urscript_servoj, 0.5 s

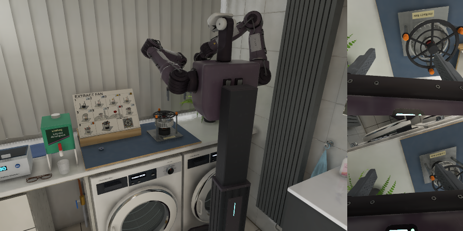R joints 160 5 -133 117 -28 48 -157, 376 -11 378, 0 0 -100, 0 100 0, 110. L joints 121 19 -122 90 -68 29 157, 526 99 295, 0 0 -100, 2 100 0, 110. Torso joints 903. Base. Camera -973 553 739, 90 -26 -34, -28 -96 0
servoj([2.7889, 0.0835, -2.3129, 2.0506, -0.4846, 0.8442, -2.7323]) # right
rq_move(0) # right
servoj([2.1092, 0.3295, -2.1380, 1.5685, -1.1908, 0.4996, 2.7427]) # left
rq_move(0) # left
set_torso([0.903])
set_base([0.000, 0.000, 0.0000])

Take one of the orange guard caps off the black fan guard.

servoj([2.7876, 0.0827, -2.3139, 2.0491, -0.4844, 0.8442, -2.7333]) # right
servoj([2.0418, 0.3367, -2.1350, 1.5765, -1.1707, 0.4344, 2.7445]) # left
rq_move(93) # left
